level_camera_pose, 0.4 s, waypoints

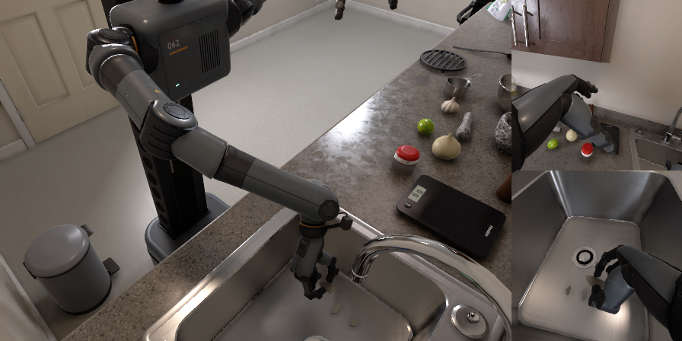R 169 769 404, 54 81 -22, -73 32 -61, 7, tips 17 29 108, 25 60 109, 6 45 66, -13 42 59. L 246 282 822, 15 59 -80, -93 35 8, 96, tips 17 13 122, 29 -106 123, 6 -107 125, -18 -107 121. Camera 1610, 0 70 72, 100 0 0
R542692351554581478427532439007t500500500i500500500m500500500r500500500 L562570456515559420407535508096t500500500i500500500m500500500r500500500

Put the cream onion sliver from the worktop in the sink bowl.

R543705339556579476428533439000t501504498i500497499
